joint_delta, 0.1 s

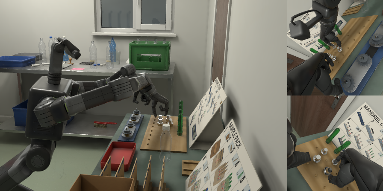R joints 119 5 -105 76 -103 68 -108, 608 65 923, 0 -1 -100, 100 9 0, 24, tips 15 20 124, 15 73 125, 6 44 74, -10 40 66, -21 39 60. L joints 80 49 -47 110 76 -85 16, 517 184 942, 0 0 -100, -80 60 0, 25, tips 17 -19 106, 17 -75 107, 7 -43 74, -10 -41 66, -22 -39 59. Torso joints 178. Base. Camera 310 -1473 1475, 13 95 -27, 99 -13 1

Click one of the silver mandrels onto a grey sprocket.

R500500500500500500500501t500499500i501501500m500500501r500500501l500500500 L500500500500500500500503t500503505i498496507m500500499r500500500l500500499 B500500500
